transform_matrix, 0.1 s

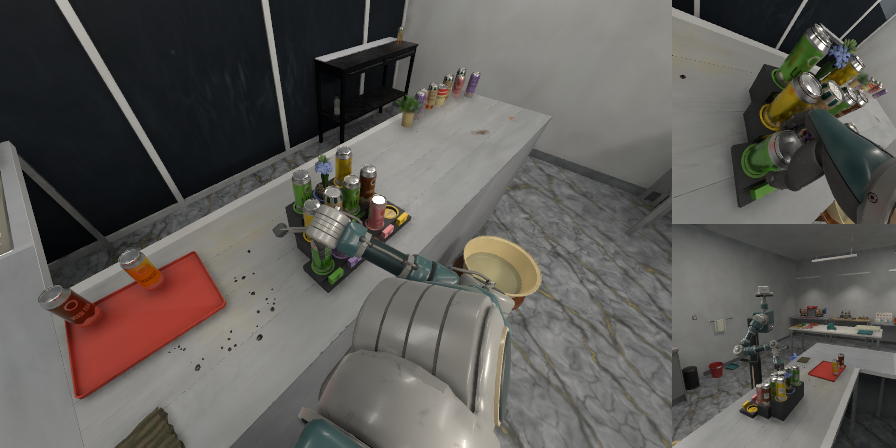R 353 -449 129, 1 0 -100, 55 -83 0, 61, tips 16 8 125, 24 85 126, 6 84 126, -10 42 58, -22 41 53. Base. Head -60 47. Camera 90 -75 714, 34 -59 -74, -87 -50 0
matrix: 0.834 0.552 0.007 0.353 0.552 -0.834 0.003 -0.449 0.008 0.001 -1.000 0.129; gripper: 0.061; thumb: 0.016 0.008 0.125; index: 0.024 0.085 0.126; middle: 0.006 0.084 0.126; ring: -0.010 0.042 0.058; little: -0.022 0.041 0.053
base: 0.000 0.000 0.000
head: -1.048 0.824

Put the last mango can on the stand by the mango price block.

matrix: 0.834 0.552 0.007 0.354 0.552 -0.834 0.003 -0.449 0.008 0.001 -1.000 0.129; gripper: 0.062; thumb: 0.015 0.008 0.125; ring: -0.010 0.040 0.062; little: -0.021 0.039 0.058
